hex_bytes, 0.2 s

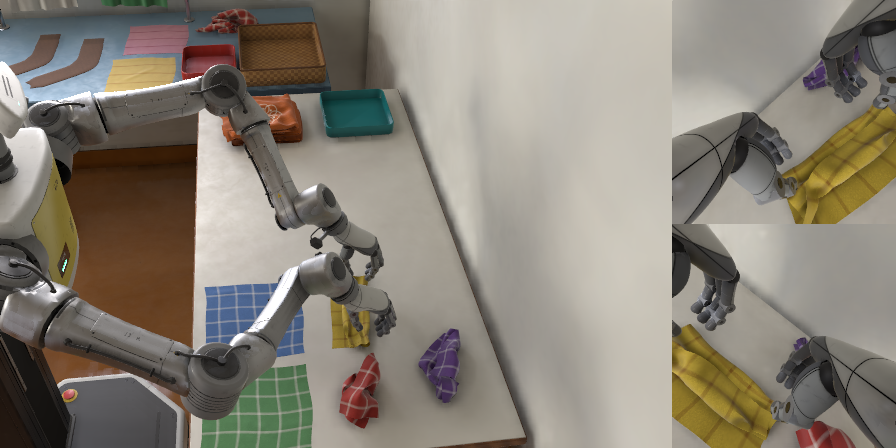R 99 1234 1004, -1 100 0, 99 1 16, 27, tips 15 29 134, 25 73 135, 6 72 135, -11 72 132. L 81 1232 1165, -1 100 0, -100 -1 4, 27, tips 15 -29 134, 25 -72 135, 7 -72 135, -11 -74 132. Base. Camera 1288, 1 68 74, 100 -2 0

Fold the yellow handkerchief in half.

80D84981B7FC7FE845D137FF8167F380080080080080C7FA8007F08017AD79C8127FB80083CE5C7FD7A77E07FF8427EE80082C7F4800827800800800800
